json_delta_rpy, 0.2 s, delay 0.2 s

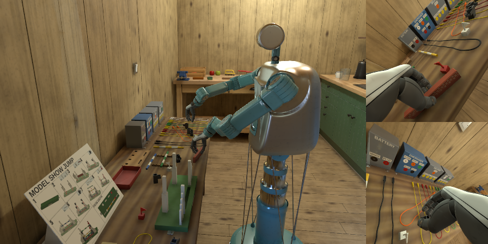R 512 -397 163, 0 0 -100, 71 -71 0, 20, tips 15 29 124, 21 64 126, 4 64 126. L 432 -147 36, 0 1 -100, -98 22 0, 17, tips 15 -30 124, 21 -62 126, 4 -63 126. Base. Camera 299 1432 725, 14 -94 -30, -99 -14 -1

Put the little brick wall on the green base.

{"left": {"grip": 0.00, "thumb": {"thumb_x": 1.1, "thumb_y": 2.4, "thumb_z": 0.1}, "index": {"index_x": 0.0, "index_y": -1.2, "index_z": -0.8}, "middle": {"middle_x": 0.0, "middle_y": -1.7, "middle_z": -0.8}}}
